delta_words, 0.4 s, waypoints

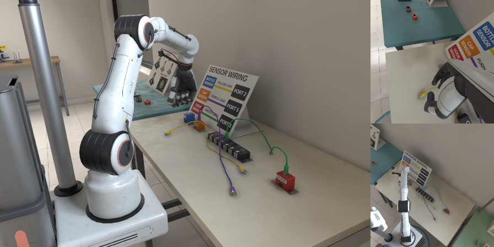R -78 403 1297, -36 85 -38, 24 48 84, 12, tips 24 43 155, 25 91 156, 9 62 105, -14 57 94, -30 55 85. Base. Camera 529, -2 35 94, 100 4 0

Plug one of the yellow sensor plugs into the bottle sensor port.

R right 3 down 24 near 1 tipaway 10 ccw 24 tipleft 1 open 1t500499500i500500500m500500500r500501499l500500500 B500500500
